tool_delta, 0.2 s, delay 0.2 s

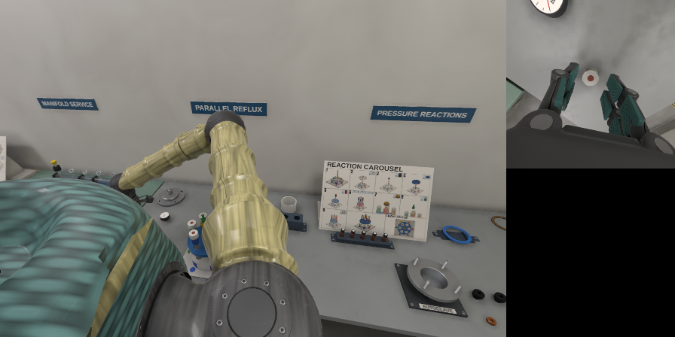R -504 731 704, 0 100 0, 32 0 -95, 48. Base. Camera 789, -2 54 84, 100 4 0

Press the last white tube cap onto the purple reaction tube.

R499500535500500500500 B500500500
